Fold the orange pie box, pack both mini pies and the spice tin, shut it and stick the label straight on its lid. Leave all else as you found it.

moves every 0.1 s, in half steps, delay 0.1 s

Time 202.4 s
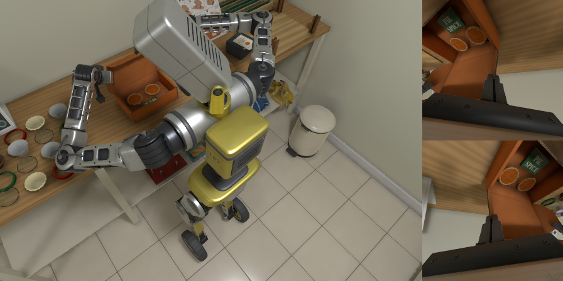C556 R445704504438575523469504405002e549666501 L395704461486575565401496484002e393695362

R491512470501578512500e414560494 L528514503512424501500
R489514468501584516500e387544485 L530516505516416499500
R497520468509562522500 L528522495524438507500
R513528471521526527500 L527530481529474517500
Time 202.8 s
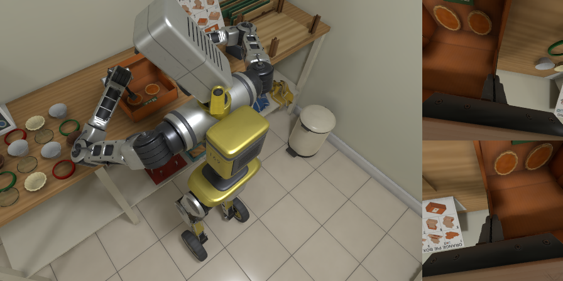C556 R443705497453565560421499439002e530677499 L402705461448565555427501431002e400703374

R523536469531504527500 L525536471533494525500e523554441
R525542469535500530500 L525542469535500532500
R525546473539496528500 L521546471535504536500
R525550477543490526500e513544487 L517550473532510537500
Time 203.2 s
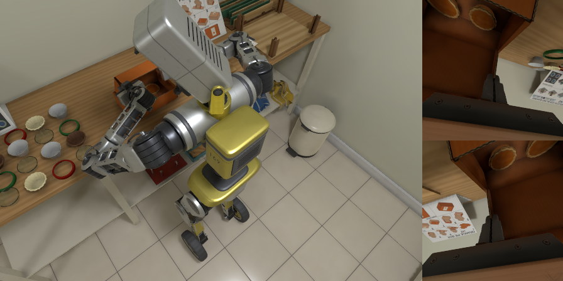C556 R448711491445538574418495442002e532685498 L407711456435539566431505428002e404712363

R521546483539492524500 L513548477529510535500
R515540487529498521500 L511542482525504529516
R508528492517500513500 L511526488515502517500
R502512496506500504500 L508510492504502506500
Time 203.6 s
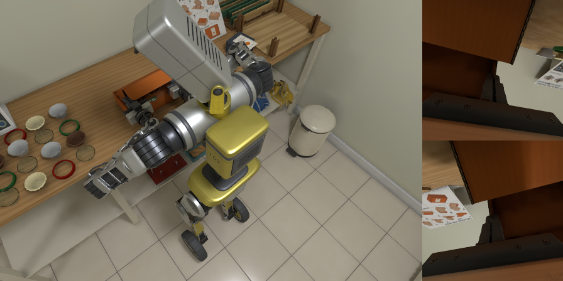C556 R452720487437503577422497437002e533695494 L410721451434503575425503434016e408717349

L509500486498502504500
R500502500 L517498477
L528496463498502502500e497496478
L534494451496506504500
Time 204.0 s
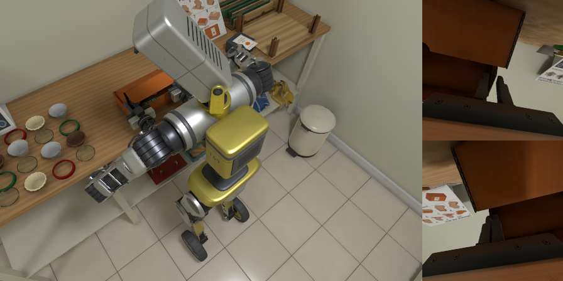C556 R452722486437499577423497437002e533697493 L413722447435500576424501435018e409717346

L506492452492522502503e479458427
L468492461488542493500e461406384
L447488470486554489500e457366382
L459484486480546493500
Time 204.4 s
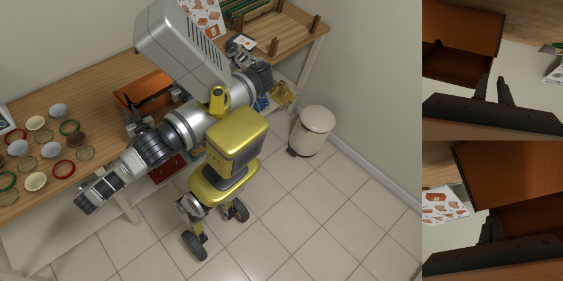C556 R452722486437499577423497437002e533697493 L414720437449505586414498449021e404707330

L472482503476534497500
L478480509476528499500
L478480509476528501500
L480480509476528501519
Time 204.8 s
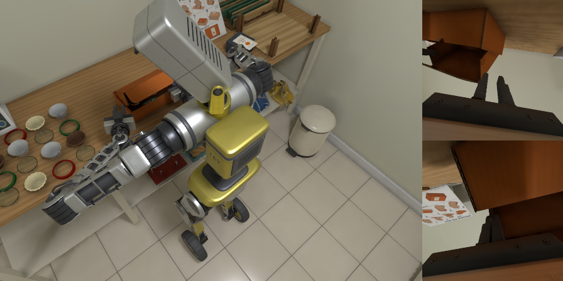C556 R452722486437499577423497437002e533697493 L406716437479524595402494479021e397681318

L486482509478524501500
L494482510480518501500
L496484510480516503500
L498484510480516503500
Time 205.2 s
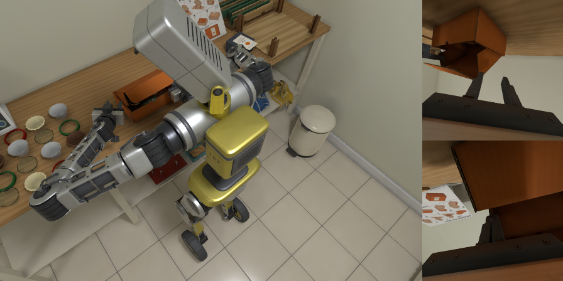C556 R452722486437499577423497437002e533697493 L403712438493537593400492496040e395674319

L498484510480516503500
L498484510480516503500e485464525
L498484510480516503500
L499480514474520507500
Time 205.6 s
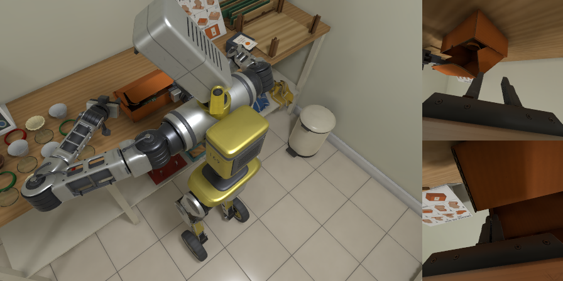C556 R452722486437499577423497437002e533697493 L402709441503550586401489509040e393667323

L511472524457532512500
L523460533445542516540
L540464540441548521540
L558476547439550527540e495448668
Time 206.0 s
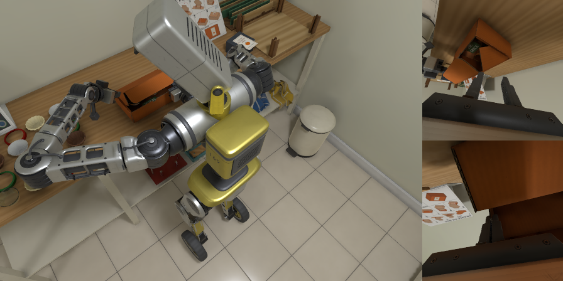C556 R452722486437499577423497437002e533697493 L404702445514574565407487535045e388658338

L568494553437548525527e518454687
L572512559435540517500e544470690
L570524559438532509500
L566532555442522503500
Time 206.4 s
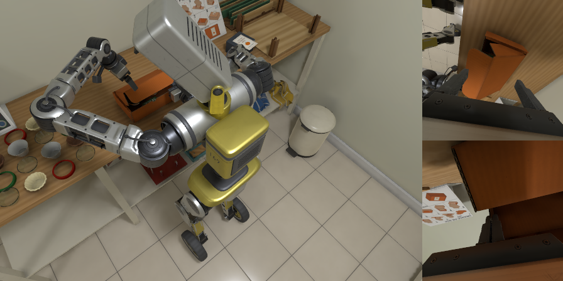C556 R452722486437499577423497437002e533697493 L418700457515597518428499569103e392648377

L552540542456514500500
L529552521478506499500
L506554506
L498540502502500502500
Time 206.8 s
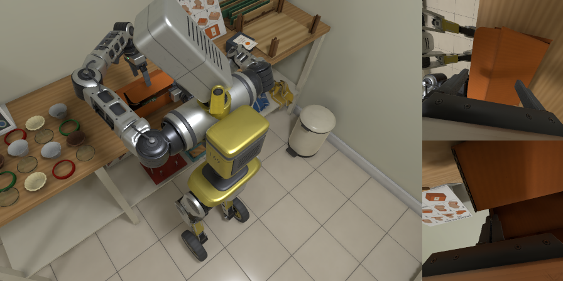C556 R452722486437499577423497437002e533697493 L429709466514598483437522574103e407652404

L498524502
L498510500502500502500
L498504500
hold
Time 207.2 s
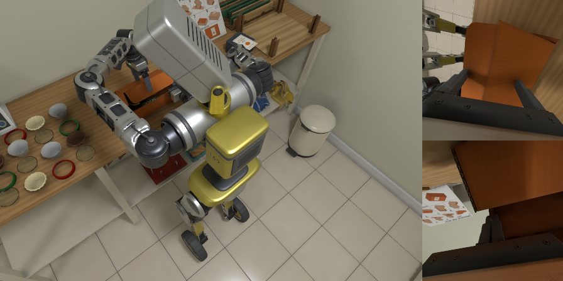C556 R452722486437499577423497437002e533697493 L429715466513598484437521575103e407655404

hold
R500502502500500498516
R500502502500498496500
R510500492500498496500
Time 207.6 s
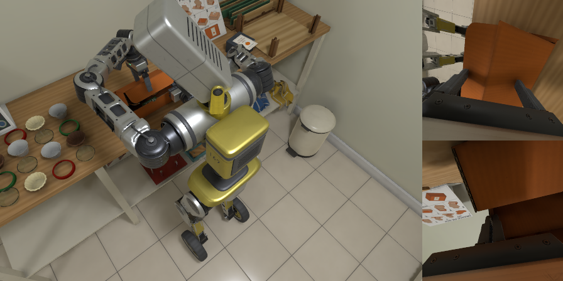C556 R453722486436500577423498436017e533697493 L429715466513598484437520575103e407655404

R523496477502498496500
R538494464504496496500e530524491
R546492464502494490522e552526492
R546488512498490464500
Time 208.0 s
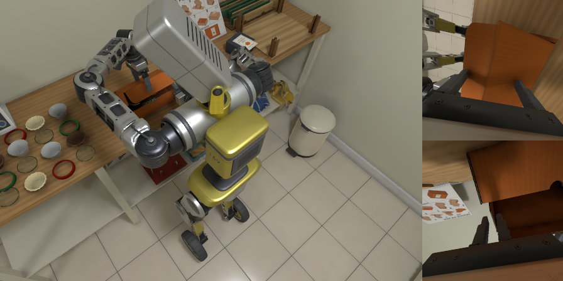C556 R459721480434501575425502434032e537699493 L429715466513598484437521575103e407655404

R537486562495482438540
R519490565493472430540
R500496546491464432531
R493498534491462436500
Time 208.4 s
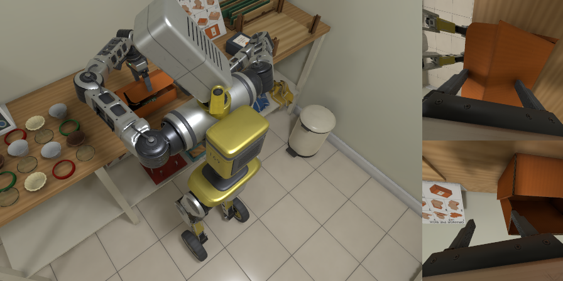C556 R465719491431540560449532420091e559678499 L429715466513598484437520575103e407655404

R493498530491462440500e526408505
R495498528491462442500e504418504 Le500502500
R487502519488458447500 Le500496498
R478510509484452453500
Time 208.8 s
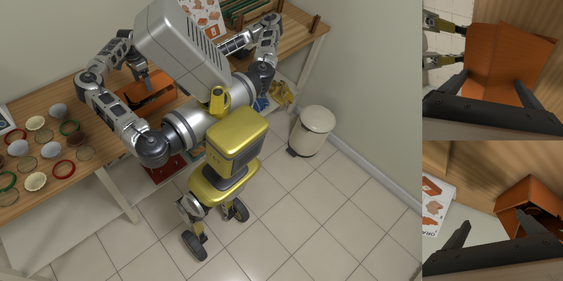C556 R463718497439569540486540409100e562664499 L429715466513598484437521575103e407656404

R474512507482450457500
R470514503480448463500
R466516499477446465500 L500500500
R466520495475444467500
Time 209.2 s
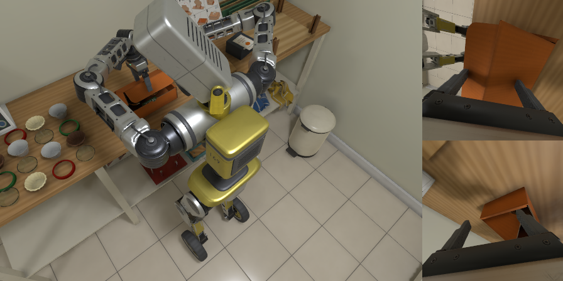C556 R457721499454589507532524408100e553653500 L429715466513598484437520575103e407655404

R465532486475448473500
R469544485477458481500 L500504502504500502490
R482542489486476489500 L498510504512500509500
R496534496 L496514506517500515481
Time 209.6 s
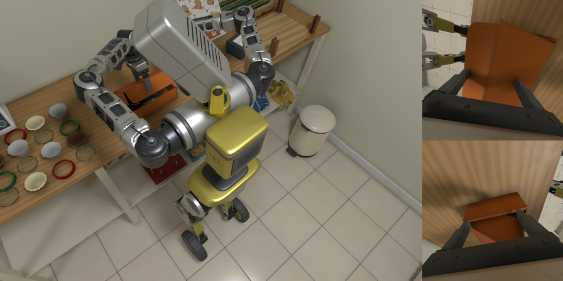C556 R449729496474594477565499424100e533660501 L429716466510599488436516575093e406655403

R502528500 L494514506521500517500
R502524502 L494514508521500517491
R502518502 L492514508519500517500
L492514508517500517495e494486490
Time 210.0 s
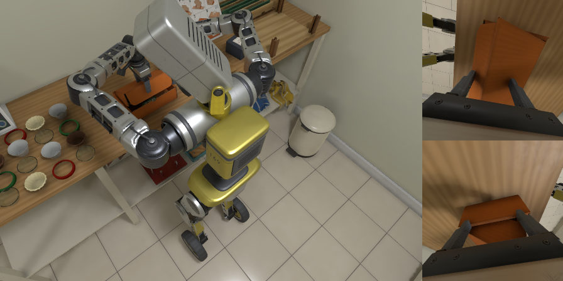C556 R449732496473594477565500424100e533661501 L428718467499600502435498576074e403653400

L494516506517500515500e494488490
L498518504515500515500e494492490
L498520500515500515500e496496494
L500520500513500513500e496498494
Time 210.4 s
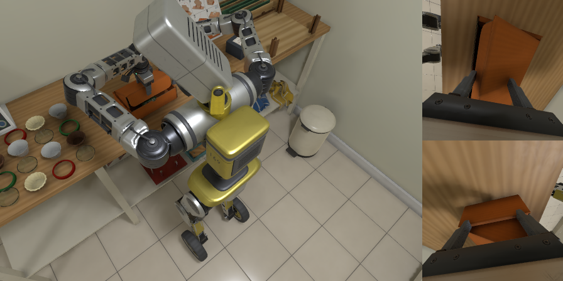C556 R449732496473594477565500424100e533662501 L428721467488598514437481575069e402651398

L500520500514498511500e498498496
L500518498512498511503
L500516498506500504500
L502516496496500498513
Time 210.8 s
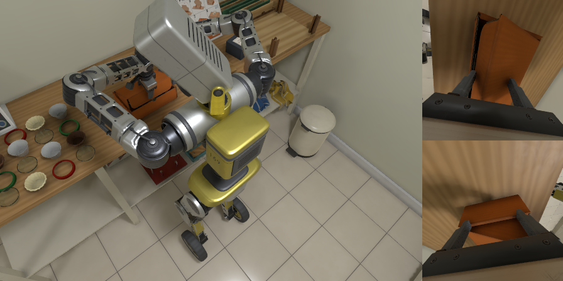C556 R449732496473594477565500424100e533662501 L428725467480595523438469572073e401650397

L506516490485500487500
R502510502 L511518486479500483503
R502488502 L513528485481500485500
R514464509506500500460 L513540485485500487500
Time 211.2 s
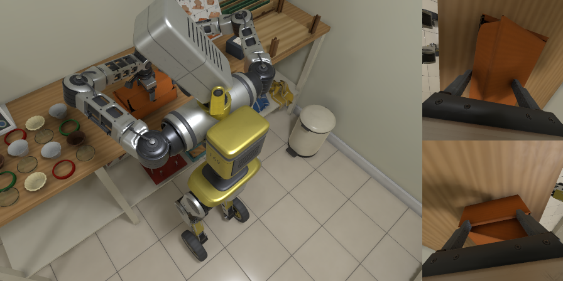C556 R449732496474594477565500424100e533662501 L429725466486598516436479574088e401652397

R547446530526502509500e570456503 L513552485
R582450550541506516460e614454499 L513564483
R606466559549512518500e641468486 L513570483
R615480561553518516500e645496474 L513574483
